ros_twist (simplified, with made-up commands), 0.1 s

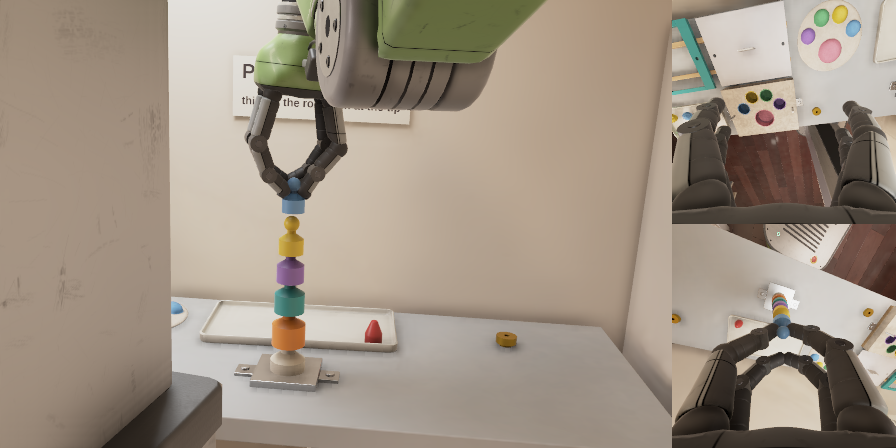R 413 -2 992, -2 7 -100, -49 87 7, 6, tips 19 -12 146, 18 10 146, -18 5 143, -18 -5 143. L 387 344 987, 0 0 -100, 0 -100 0, 126, tips 18 74 147, 18 -74 147, -18 -74 147, -18 74 147. Base. Camera -271 -229 1115, 94 24 -23, 26 -97 4

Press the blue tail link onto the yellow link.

right_twist: {linear: {x: -0.009, y: -0.001, z: -0.052}, angular: {x: 0.00, y: 0.00, z: 0.00}}
right_gripper: {position: 0.000}
right_thumb: {thumb_x: 0.000, thumb_y: 0.000, thumb_z: 0.000}
right_index: {index_x: 0.000, index_y: 0.000, index_z: 0.000}
right_middle: {middle_x: 0.000, middle_y: 0.000, middle_z: 0.000}
right_ring: {ring_x: 0.000, ring_y: 0.000, ring_z: 0.000}
left_twist: {linear: {x: 0.000, y: 0.000, z: 0.000}, angular: {x: 0.00, y: 0.00, z: 0.00}}
left_gripper: {position: 0.126}
left_thumb: {thumb_x: 0.000, thumb_y: 0.000, thumb_z: 0.000}
left_index: {index_x: 0.000, index_y: 0.000, index_z: 0.000}
left_middle: {middle_x: 0.000, middle_y: 0.000, middle_z: 0.000}
left_ring: {ring_x: 0.000, ring_y: 0.000, ring_z: 0.000}
cmd_vel: {linear: {x: 0.000, y: 0.000}, angular: {z: 0.00}}
